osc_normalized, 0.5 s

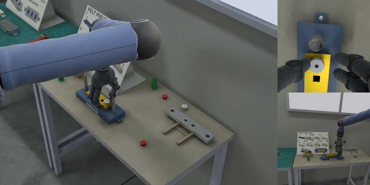R 749 -326 73, 0 0 -100, -92 40 0, 39, tips 0 -34 177, 15 27 178, -15 28 178. Base. Camera -422 -1036 1221, 71 33 -63, 42 -91 0

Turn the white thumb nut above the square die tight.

[-0.192, 0.157, 0.006, 0.000, 0.000, 0.000, 0.60, 0.000, 0.022, -0.006, 0.000, 0.000, 0.000, 0.000, 0.000, 0.000, 0.000, 0.000, 0.000]
